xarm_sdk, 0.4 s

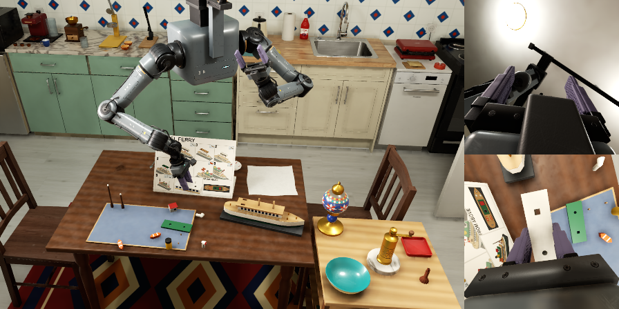R 333 -293 183, 23 21 -95, 66 -75 0, 39. L 384 -10 795, -12 -45 89, 78 50 36, 94. Base. Camera 1710 -924 1379, -70 44 -56, 53 85 1
right.set_servo_cartesian([332.8, -292.7, 183.3, -179.8, -18.0, 41.0])
right.set_gripper_position(352)
left.set_servo_cartesian([383.7, -10.0, 794.6, 22.4, 16.7, -50.5])
left.set_gripper_position(850)
base.move(0.0, 0.0, 0.0)

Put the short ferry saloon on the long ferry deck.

right.set_servo_cartesian([398.4, -215.9, 184.6, -179.8, -18.1, 41.0])
right.set_gripper_position(0)
left.set_servo_cartesian([383.9, -9.9, 794.6, 22.4, 16.8, -50.5])
base.move(0.0, 0.2, 0.0)
